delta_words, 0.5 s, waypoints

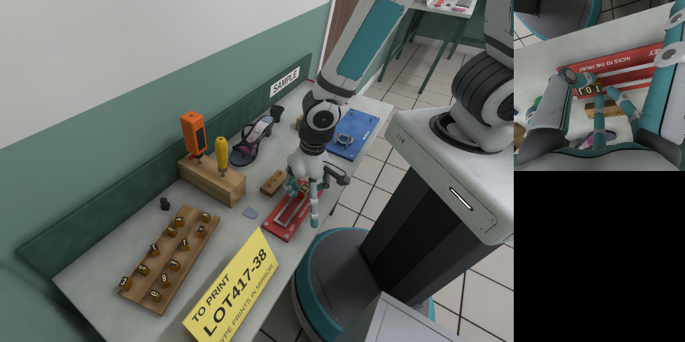R 143 533 464, 1 100 -1, -98 1 22, 28, tips 0 -22 146, 112 -36 130, 12 18 147, -13 18 147, -113 -37 129. Base. Camera 1379, 2 71 71, 100 -4 0

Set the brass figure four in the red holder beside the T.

R left 22 up 52 near 19 ccw 7 open 1t500500500i501500499m500500500r500499500l500500500 B500500500
